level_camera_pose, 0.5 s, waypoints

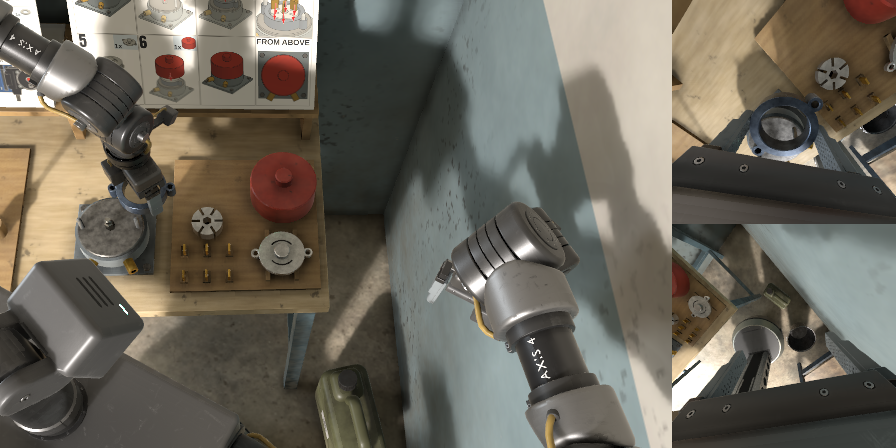R 277 869 292, 0 100 0, 89 0 -45, 110. L -219 1096 573, 1 100 1, 61 0 -79, 84. Camera 1210, 9 90 43, 99 -10 0
R569717323500600500589500455110 L445774393501600501561500421084

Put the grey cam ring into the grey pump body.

L431775382500600500561500420074
